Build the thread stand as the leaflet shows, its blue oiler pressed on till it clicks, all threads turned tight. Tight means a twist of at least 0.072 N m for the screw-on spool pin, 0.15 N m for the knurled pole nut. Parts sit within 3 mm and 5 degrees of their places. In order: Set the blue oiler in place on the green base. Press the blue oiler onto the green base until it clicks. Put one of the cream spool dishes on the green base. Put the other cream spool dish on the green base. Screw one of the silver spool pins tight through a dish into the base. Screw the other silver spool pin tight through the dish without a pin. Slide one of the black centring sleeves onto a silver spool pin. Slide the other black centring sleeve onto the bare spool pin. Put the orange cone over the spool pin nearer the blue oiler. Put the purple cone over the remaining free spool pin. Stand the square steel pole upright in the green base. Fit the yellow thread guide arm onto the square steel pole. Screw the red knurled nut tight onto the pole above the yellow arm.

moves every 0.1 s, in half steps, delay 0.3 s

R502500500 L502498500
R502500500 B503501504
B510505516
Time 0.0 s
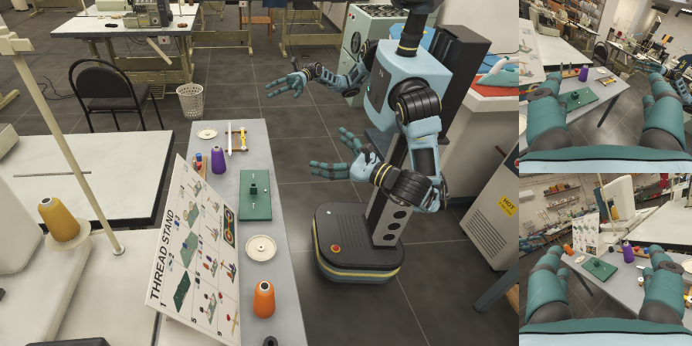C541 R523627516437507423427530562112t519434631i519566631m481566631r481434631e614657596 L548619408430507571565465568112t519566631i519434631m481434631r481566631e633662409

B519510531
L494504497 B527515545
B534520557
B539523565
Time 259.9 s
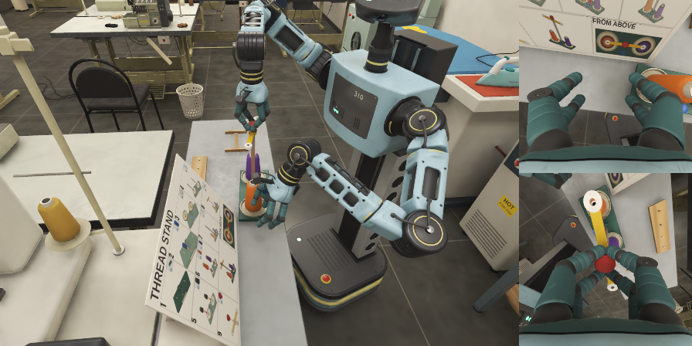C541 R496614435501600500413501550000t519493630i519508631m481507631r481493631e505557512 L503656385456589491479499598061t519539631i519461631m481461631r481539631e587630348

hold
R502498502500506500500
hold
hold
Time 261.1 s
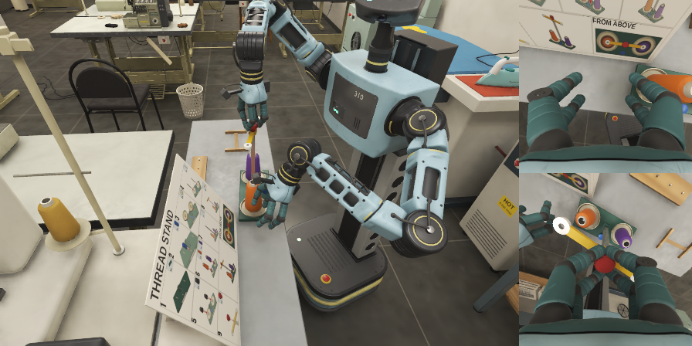C541 R496614435501600500457501590000t519493630i519506630m481507631r481493631e508553511 L503656385456589491479499598061t519539631i519461631m481461631r481539631e587630348

hold
hold
hold
Rt499510495i500485492m500483491r500516492
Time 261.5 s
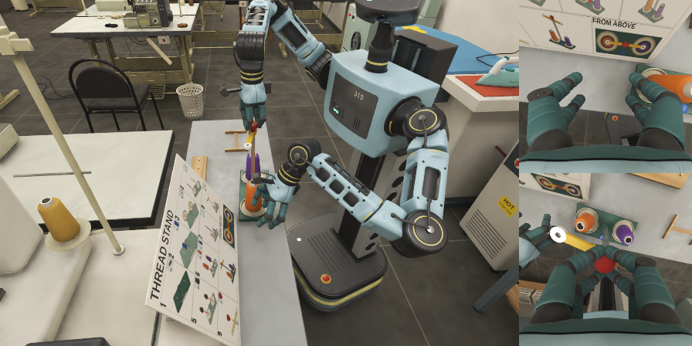C541 R496615435500600500470500595000t519493630i519506630m481507631r481494630e509552511 L503656385456589491479499598061t519539631i519461631m481461631r481539631e587630348

Rt499502498i500496497m500494496r500505497
Rt499493500i500508500m500506500r500492500
Rt499490501i500512501m500511501r500488501
Rt499489501i500514501m500511501r500487501
Rt499491501i500514502m500509501r500486502
Ri500506501m500504500r500490501
Ri500501500m500501500
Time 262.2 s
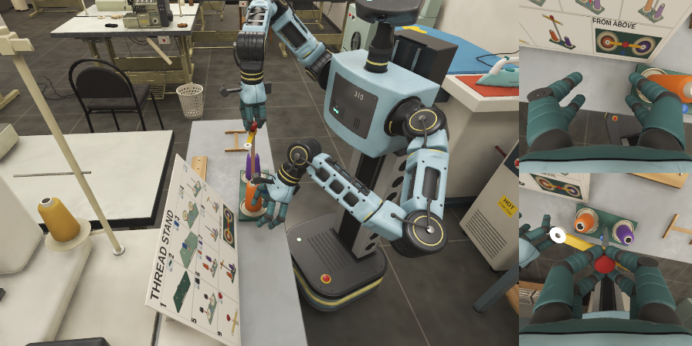C541 R496615436500600500470500595010t519485631i519512630m481513631r481489630e509552511 L503656385456589491479499598061t519539631i519461631m481461631r481539631e587630348

R502500502500480500500t500502500i500498500m500499500r500501500
R502500502500446500500r500503500e490512501
R502500502500414500500t501506500i500495500m500494500r500506500
R502498502500398500500t500506500i500495500r500506500
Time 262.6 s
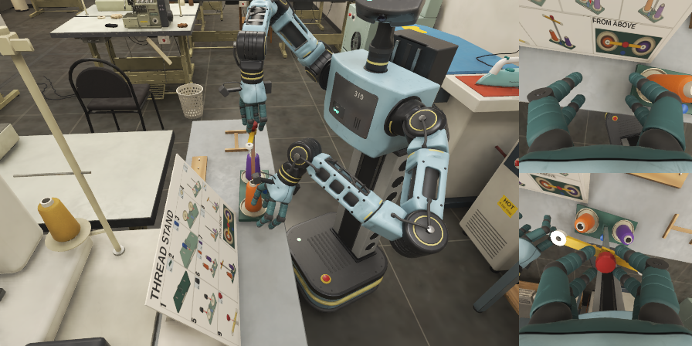C541 R496614435500600500470500595025t518479631i519520631m481519631r481478631e509552511 L503656385456589491479499598061t519539631i519461631m481461631r481539631e587630348

R502498502500414500500t500506500i500495500m500494500r500506500e482520501
R502498502500448500500t500506500i500495500m500494500r500506500
R502500502500478500500t500506500i500495500m500494500r500506500
R502500502t500506500i500495500m500494500r500506500
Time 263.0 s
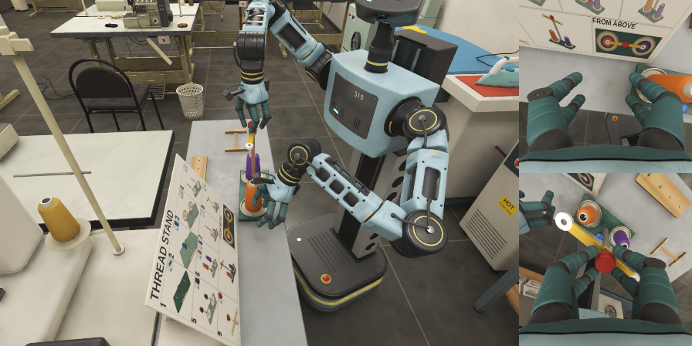C541 R496614435500600500428500570015t518485631i519515631m481514632r481484631e506556512 L503656385456589491479499598061t519539631i519461631m481461631r481539631e587630348

Rt500500499m500499499r500506499
Rt500504498i500495498m500493497r500505498
Rt500509495i500487494m500486493r500512494
Rt500514494i500481491m500479490r500518491
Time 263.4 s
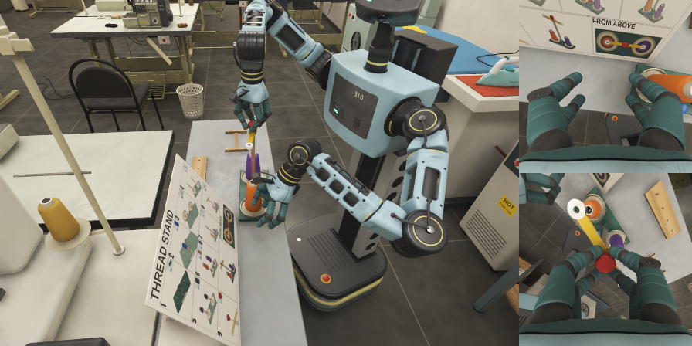C541 R496614436500600500418500557006t518490632i519512632m481511632r481489632e505556512 L503656385456589491479499598061t519539631i519461631m481461631r481539631e587630348

R502498502500508500500t500514494i500481490m500480489r500518490
R502498502500520500500r500517491
R502498502500532500500
R502496502500538500500
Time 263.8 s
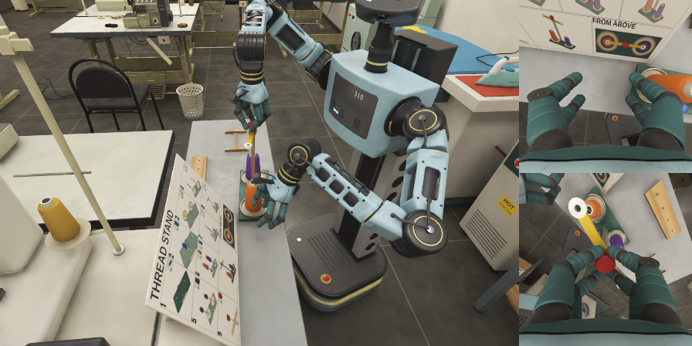C541 R496615436500600500419500559000t519492630i519509631m481507630r481492630e505556512 L503656385456589491479499598061t519539631i519461631m481461631r481539631e587630348

R502496502500540500500m500483491
R502496502498540500500
R502496502498534500500e510488497
hold
